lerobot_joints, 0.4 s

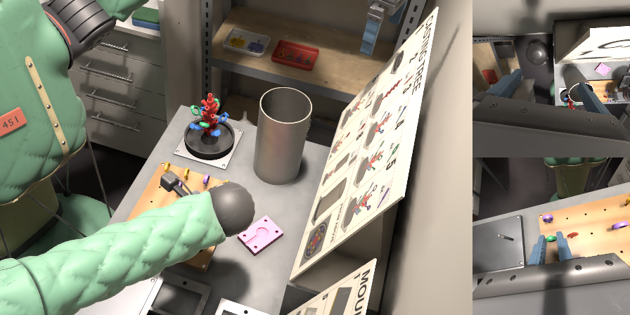R joints 115 27 -115 112 -38 94 56, 545 -40 40, -65 -19 -74, -28 96 0, 22. L joints 145 54 -124 94 120 -100 34, 722 415 321, 0 0 -100, 0 -100 0, 110. Torso joints 461. Camera 950 -413 899, -35 55 -76, 81 58 5
{"right_j1.pos": 114.8, "right_j2.pos": 27.0, "right_j3.pos": -114.7, "right_j4.pos": 111.5, "right_j5.pos": -37.6, "right_j6.pos": 93.6, "right_j7.pos": 55.9, "right_grip.pos": 20, "left_j1.pos": 144.6, "left_j2.pos": 53.6, "left_j3.pos": -124.3, "left_j4.pos": 94.4, "left_j5.pos": 120.3, "left_j6.pos": -99.9, "left_j7.pos": 34.0, "left_grip.pos": 100, "t1.pos": 460.7}

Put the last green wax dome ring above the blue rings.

{"right_j1.pos": 116.2, "right_j2.pos": 27.1, "right_j3.pos": -111.8, "right_j4.pos": 111.2, "right_j5.pos": -36.2, "right_j6.pos": 95.2, "right_j7.pos": 52.0, "right_grip.pos": 19, "left_j1.pos": 144.6, "left_j2.pos": 53.6, "left_j3.pos": -124.3, "left_j4.pos": 94.4, "left_j5.pos": 120.3, "left_j6.pos": -99.9, "left_j7.pos": 34.0, "left_grip.pos": 100, "t1.pos": 460.7}
